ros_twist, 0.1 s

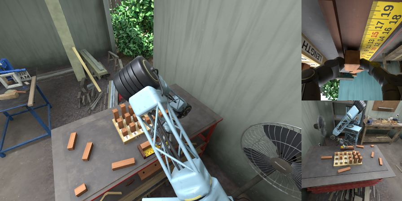R 517 169 64, -35 61 -71, -87 -50 0, 25, tips 0 -25 175, 30 116 164, 0 23 178, -30 109 169. Base. Camera 25 202 822, 76 -1 -65, -2 -100 0

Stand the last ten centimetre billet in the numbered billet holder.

twist: {linear: {x: 0.080, y: -0.023, z: 0.229}, angular: {x: 0.25, y: -0.53, z: 0.61}}
gripper: {position: 0.010}
thumb: {thumb_x: 0.000, thumb_y: 0.000, thumb_z: 0.000}
index: {index_x: 0.000, index_y: -0.018, index_z: 0.015}
middle: {middle_x: 0.000, middle_y: 0.000, middle_z: 0.000}
ring: {ring_x: 0.000, ring_y: 0.000, ring_z: 0.000}
cmd_vel: {linear: {x: 0.000, y: 0.000}, angular: {z: 0.00}}
